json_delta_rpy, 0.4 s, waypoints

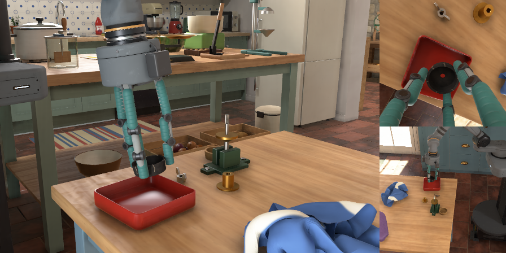R 598 96 81, 11 9 -99, 46 88 13, 55. Base. Camera 1077 -346 314, -64 73 -26, 75 66 0

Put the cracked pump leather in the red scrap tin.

{"arm": {"position": {"x": -1.3, "y": -8.0, "z": -19.3}, "rotation": {"roll": -5.0, "pitch": 6.5, "yaw": -0.6}, "grip": 0.39}, "base": {"forward": 0.1, "left": 0.0, "turn_left": 0.0}}
